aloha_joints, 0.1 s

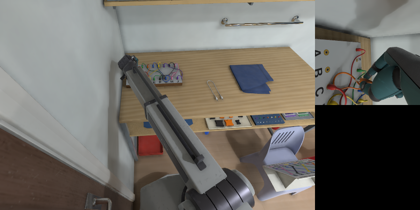R joints -24 89 194 -34 -48 -7, 819 232 958, 32 -54 -78, 86 51 0, 0, tips 16 42 122, 16 62 122, 7 33 75, -8 29 69, -17 31 61. Torso joints 635. Base. Head -5 53. Camera 28 166 1606, 60 -5 -80, -8 -100 0
[-0.415, 1.555, 0.194, -0.601, -0.845, -0.115, 0.00, 0.016, 0.042, 0.122, 0.016, 0.062, 0.122, 0.007, 0.033, 0.075, -0.008, 0.029, 0.069, -0.017, 0.031, 0.061, 0.635, 0.000, 0.000, 0.000, -0.081, 0.929]

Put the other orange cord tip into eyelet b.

[-0.452, 1.496, 0.187, -0.692, -0.787, -0.084, 0.00, 0.016, 0.048, 0.119, 0.017, 0.057, 0.121, 0.007, 0.033, 0.077, -0.008, 0.029, 0.068, -0.016, 0.031, 0.061, 0.635, 0.000, 0.000, 0.000, -0.081, 0.929]
